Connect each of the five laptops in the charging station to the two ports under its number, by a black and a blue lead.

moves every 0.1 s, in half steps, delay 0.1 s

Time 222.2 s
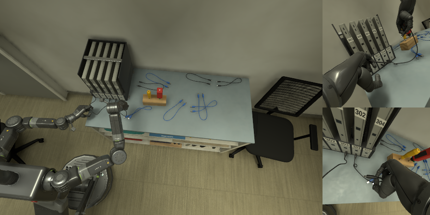C569 R424802359477596483543526586000t516540606i519555608m507545562r490543556l478542551e431785276 L367818362555577532459559431011t518472606i519437609m506456575r490459566l479461560e250793328

Li501495502
Li501495502
Li501495502
Li501495502
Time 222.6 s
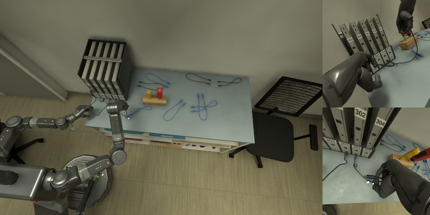C569 R424802359477596483543526586000t516540606i519555608m507545562r490543556l478542551e431785276 L367818362555577532459559431013t518472606i520432611m506456575r490459566l479461560e250793328

Li501495502
Li501495501
Li501495501
Li500495501
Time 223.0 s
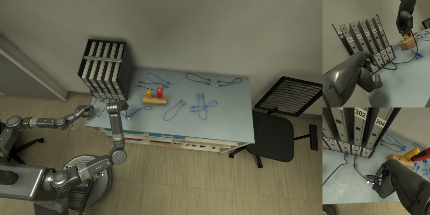C569 R424802359477596483543526586000t516540606i519555608m507545562r490543556l478542551e431785276 L367818362555577532459559431016t518472606i522426613m506456575r490459566l479461560e250793328

Li500495501
Li500494501
Li500494501
Li500494501
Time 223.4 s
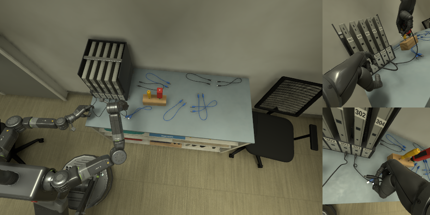C569 R424802359477596483543526586000t516540606i519555608m507545562r490543556l478542551e431785276 L367818362555577532459559431019t518472606i522420614m506456575r490459566l479461560e250793328

Li500494500
L496498498499500502500i500494500
L498496495490498506500
L499494493479496514500i500497501
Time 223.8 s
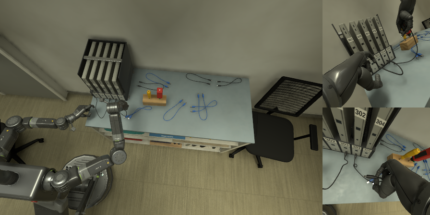C569 R424802359477596483543526586000t516540606i519555608m507545562r490543556l478542551e431785276 L367818362555577532458558430023t518472606i522413615m506456575r490459566l479461560e251792328

L500492487464492524500
L500492484454488532500i500499501
L501492480446488537500i500498501
L500492482443488538500e563426502
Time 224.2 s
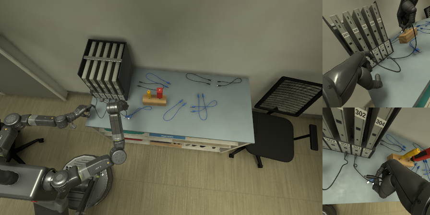C569 R424802359477596483543526586000t516540606i519555608m507545562r490543556l478542551e431785276 L367818359540591514456533416024t518472606i522410616m506456575r490459566l479461560e258780331

L501494480441488539500i500498501
L500494479443486540500i500498501
L498488478447488535500
L495478479454490530500i501498500
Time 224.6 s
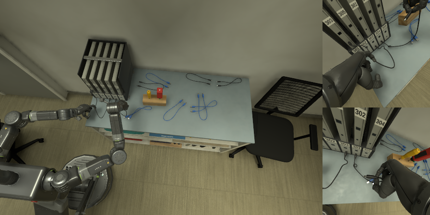C569 R425802359477596483543526586000t516540606i519555608m507545562r490543556l478542551e431785276 L366817354513596477462484409025t518472606i522407617m506456575r490459566l479461560e271770329

L493460483469494520500i501498500e549462485
L490446485484498509500i500498500e518448492
L488436489e502448496
L485434490i500499501e492458498
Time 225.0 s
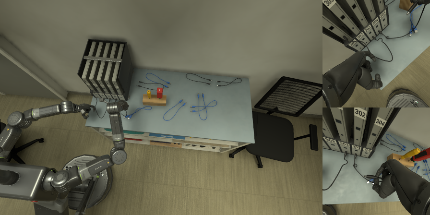C569 R425802359477596483543526586000t516540606i519555608m507545562r490543556l478542551e431785276 L365810351506593463466467412026t518472606i522405617m506456575r490459566l479461560e276762327

L488434489i500499501e497456496
L487436491i500499501e496452495
L489440492i500498500e501454494
L489448492i500498500e498468495
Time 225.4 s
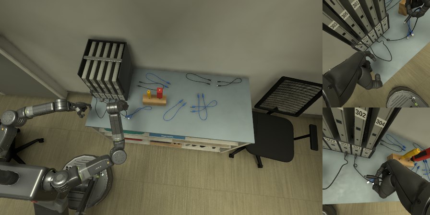C569 R424803359477596483543526586000t516540606i519555608m507545562r490543556l478542551e431786276 L363797350506593464466467412027t518472606i522404618m506456575r490459566l479461560e274753327

L492464494i500498500e505478496
Le504492497
Li500498500
L498496499
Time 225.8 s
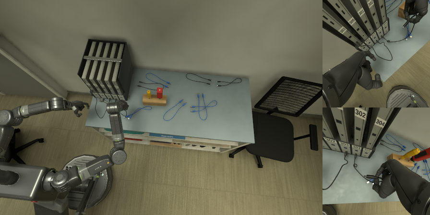C569 R424802359477596483543526586000t516540606i519555608m507545562r490543556l478542551e431785276 L362792349506593463466467412028t518472606i522401618m506456575r490459566l479461560e273751326

hold
R496496498499506502500 L491504500500504496500t499505500i493518494m500500499
R496496500499516506500 L476518503499512488500t499500500i494523489
R494498503500530513500 L455536508499524477500t500499500i496522490e415542527
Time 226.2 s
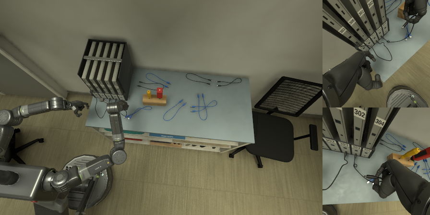C569 R424802359475595484546527584000t516540606i519555608m507545562r490543556l478542551e431785277 L361794349507593463463468413023t517475606i517417613m506456574r490459566l479461560e270752327

R490498506499546522500e499502502 L437554512499536463500i500513495e381568532
R488498505499558527500 L425564512499544456500i501510499
R488496505498562529500 L423568513499546452500t500504501i501505500
R487500502498562529500 L428564511499544456500t499510500i501505500
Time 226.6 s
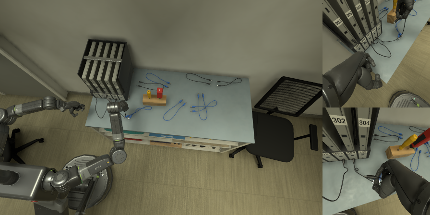C569 R422802361456590495567536565000t516540606i519555608m507545562r490543556l478542551e431786277 L349805352521589459435481427014t517472607i517431608m506456574r490459566l479461560e247768332

R487500502500562530500 L442552510499534463500t499504499i500503499
R487500502500564530500 L462534507500524475500t500500499i500502500
R487500502500564530500 L480516503t501495500i500501500
R485500503498562529500 Lt501496500
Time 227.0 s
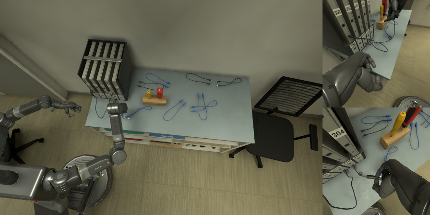C569 R419803363441578520580553529000t516540606i519555608m507545562r490543556l478542551e430789277 L341813354529584454420494440015t517475606i517434608m506456574r490459566l479461560e236782330

R485500503498562529500 Lt500499500i500502499
R482500504498562529500 Lt500497499i501505498m500500498r500500499l500499499
R482500504498562529500e494516499 Lt500499500i500501500m500500501r500500501l500499500
R482500508500562530500e500504496 Lt500498500i500502500m500500499r500501500l500500499
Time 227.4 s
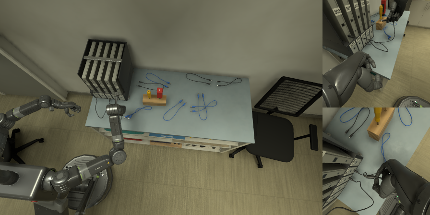C569 R416803365440567544573568496000t516540606i519555608m507545562r490543556l478542551e429793277 L341813354529584454421494440011t517472606i518436607m506457574r490459566l479460559e236782330

R484502517500560530500e499502502 Li499497501m500500501l500500501
R487506529498552524500e488506518
R491508550498534517500e474504540
R497508560500518509500 L498496499r500500501
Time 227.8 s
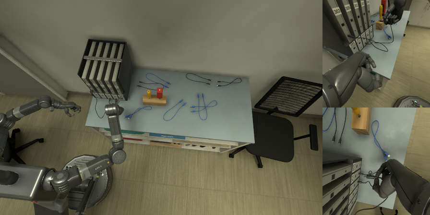C569 R414804371446559560559577477000t516540606i519555608m507545562r490543556l478542551e427794280 L341813354529584454421494440012t517472606i517434608m506456574r490460566l479461560e236782330

R503508558
R503504545t502506497i501494497
R503498533t502505498i501495497
R500496521
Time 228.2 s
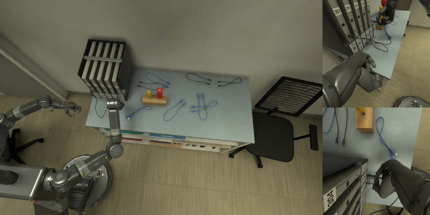C569 R415805381447558561557578475000t516540605i519555608m507545562r490543556l478542551e422792287 L341813354529584454421494439012t517472606i517434608m506456574r490460566l479461560e236782330

hold
hold
hold
R498498504503506499500
R498498508504508500500
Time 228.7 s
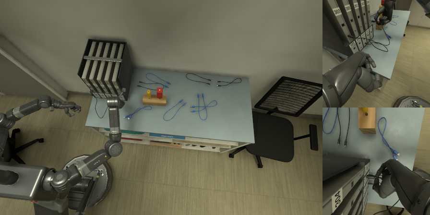C569 R415805382447558562557578475000t517540606i519555608m507545562r490543556l478542551e422792288 L341813354529584454421494440012t517472606i517434608m506456574r490460566l479461560e236782330

R498498512504508500500
R500496513
R501496512502502501500
R500496509
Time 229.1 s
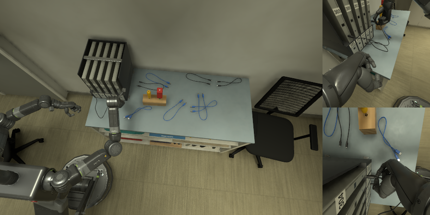C569 R416805386450557565556579475000t517540606i519555608m507545562r490543556l478542551e420792290 L341813354529584454421494439012t517472606i517434608m506456574r490460566l479461560e236782330

R499498506
R499496506
R498496508
R497496510t502506497i501494497
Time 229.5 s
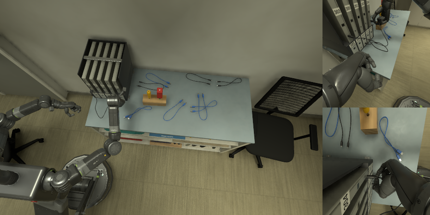C569 R416805387450556565556579475000t516540605i519555607m507545562r490543556l478542551e420791291 L341813353529584454421494440012t517472606i517434608m506456574r490460566l479461560e236782330

Rt502507497i501493497
Rt502508496i501492496
Rt503509496i502491495
Rt503510495i502490494
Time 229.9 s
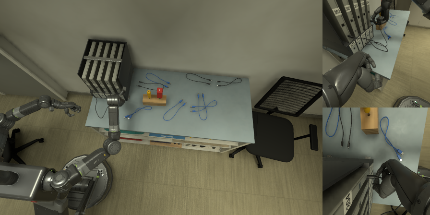C569 R416805387450556565556579475000t516541605i519555607m507545562r490543556l478542551e419791291 L341813353529584454421494440012t517472606i517434608m506456574r490460566l479461560e236782330

Rt503510495i502489494
R497496505
R497496510
R494494515
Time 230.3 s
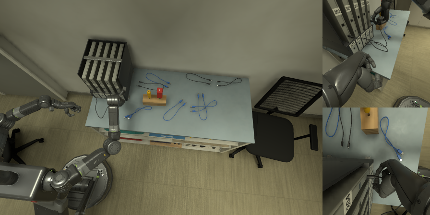C569 R416805387450557565556579474000t517542604i521555607m507545562r490543556l478542551e419791292 L341813353529584454421494440012t517472606i517434608m506456574r490460566l479461560e236782330

R493492517
R493492517
R495492518
R495492513
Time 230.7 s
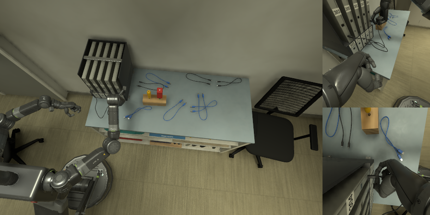C569 R416805389450557565555579474000t516543604i522554606m507545562r490543556l478542551e418790293 L341812353529584454421494440012t517472606i517434608m506456574r490460566l479461560e236782330

R496492507
R499492502
R499492497
R497492496
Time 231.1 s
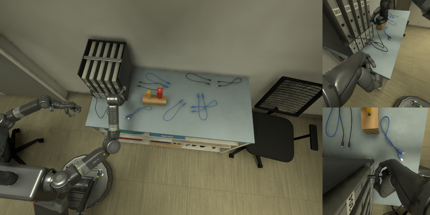C569 R416805388450557566556579474000t516543604i522554606m507545562r490543556l478542551e418791292 L341813354529584454421494439012t517472606i517434608m506456574r490460566l479461560e236782330

hold
hold
R498492499
hold
